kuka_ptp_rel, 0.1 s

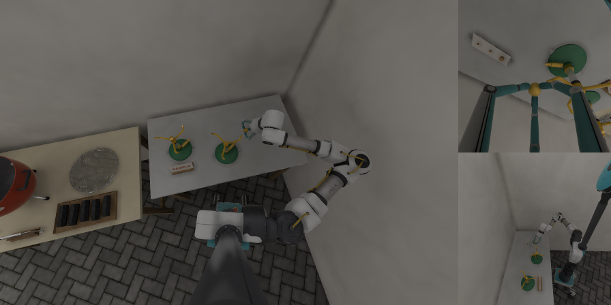R joints 93 53 -83 134 79 -74 -32, 541 -77 217, 33 31 -89, -43 89 15, 23, tips 0 -18 199, 15 9 199, -16 9 199. Torso joints 330. Base. Camera 77 -6 1030, 36 3 -93, 6 -100 -1

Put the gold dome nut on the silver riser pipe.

PTP_REL {A1 1.16, A2 -3.60, A3 0.16, A4 -0.37, A5 1.85, A6 -2.13, A7 1.08}
GRIP(7.9)
SET_index({index_x -0.3, index_y 1.1, index_z -0.1})
